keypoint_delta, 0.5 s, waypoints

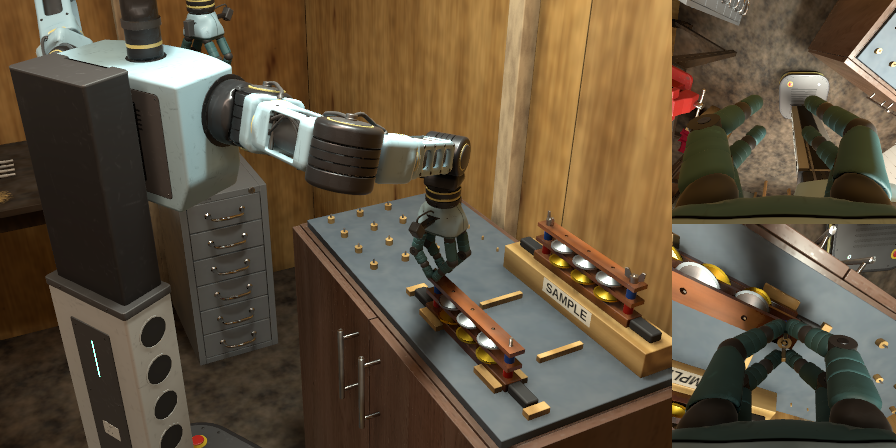R 167 715 1136, 0 100 0, -78 0 62, 0, tips 18 -5 130, 19 8 130, -19 6 131, -19 -8 130. L -294 498 1617, 0 100 0, 82 0 -58, 40, tips 18 28 131, 19 -28 131, -19 -28 131, -19 28 131. Base. Camera 831, -1 48 88, 100 2 0

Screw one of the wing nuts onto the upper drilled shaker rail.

R500501500485500493514500508t499508496i501485492m501486493r501516492 L500500500500500500500500500i500500500m500500500r500501500 B500500500
